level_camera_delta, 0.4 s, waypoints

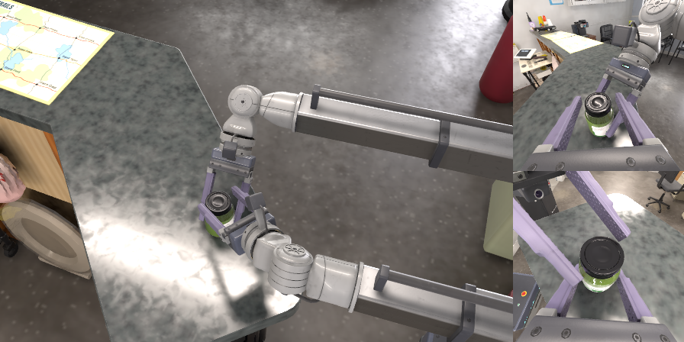R -58 905 540, -21 70 -68, -95 0 30, 58. L -53 832 535, -49 40 77, 84 0 54, 62. Camera 2016, 1 81 59, 100 -2 0

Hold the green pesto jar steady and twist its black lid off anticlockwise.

R500500500500500500492 L498500500500537501500
